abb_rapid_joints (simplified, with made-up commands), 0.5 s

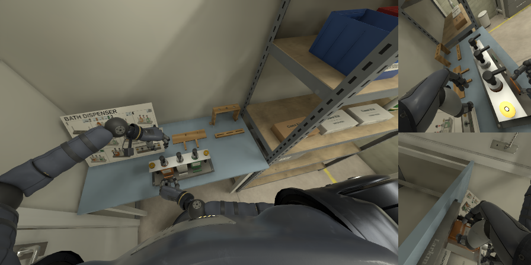R joints -1 19 -72 101 -60 -32 -1, 336 87 59, 90 3 -43, -2 100 3, 17, tips 15 23 125, 15 66 126, 7 44 67, -10 41 59, -21 40 54. L joints 54 44 -74 102 83 -52 -33, 471 95 158, 0 0 -100, -18 98 0, 34, tips 15 -22 125, 23 -71 126, 6 -71 125, -10 -40 66, -22 -39 60. Torso joints 889. Base. Camera 120 -17 730, 56 -13 -82, -23 -97 0
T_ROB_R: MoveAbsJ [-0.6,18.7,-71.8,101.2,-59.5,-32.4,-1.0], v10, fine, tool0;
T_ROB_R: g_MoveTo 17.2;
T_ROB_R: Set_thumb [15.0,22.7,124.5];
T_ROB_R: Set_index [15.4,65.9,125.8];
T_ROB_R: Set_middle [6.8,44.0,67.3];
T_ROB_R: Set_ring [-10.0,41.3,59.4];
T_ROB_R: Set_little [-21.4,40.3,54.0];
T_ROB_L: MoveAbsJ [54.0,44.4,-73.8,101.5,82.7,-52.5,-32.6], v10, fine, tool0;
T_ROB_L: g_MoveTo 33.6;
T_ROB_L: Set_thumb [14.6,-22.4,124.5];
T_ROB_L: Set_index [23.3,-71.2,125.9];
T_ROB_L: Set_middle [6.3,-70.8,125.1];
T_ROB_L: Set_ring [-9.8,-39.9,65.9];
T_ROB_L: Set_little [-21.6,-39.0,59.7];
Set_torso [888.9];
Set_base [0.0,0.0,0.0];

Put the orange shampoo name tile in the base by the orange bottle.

T_ROB_R: MoveAbsJ [1.0,18.7,-72.5,102.4,-51.8,-34.0,-4.3], v20, fine, tool0;
T_ROB_R: g_MoveTo 2.2;
T_ROB_R: Set_thumb [15.1,27.7,123.6];
T_ROB_R: Set_index [16.0,60.9,124.7];
T_ROB_R: Set_middle [6.8,44.1,67.6];
T_ROB_R: Set_ring [-10.2,42.0,59.0];
T_ROB_R: Set_little [-21.0,40.4,54.2];
T_ROB_L: g_MoveTo 33.7;
T_ROB_L: Set_thumb [14.5,-22.5,124.5];
T_ROB_L: Set_index [23.5,-72.0,125.9];
T_ROB_L: Set_middle [6.3,-70.3,125.9];
T_ROB_L: Set_ring [-9.8,-40.0,65.0];
T_ROB_L: Set_little [-21.4,-39.1,59.8];
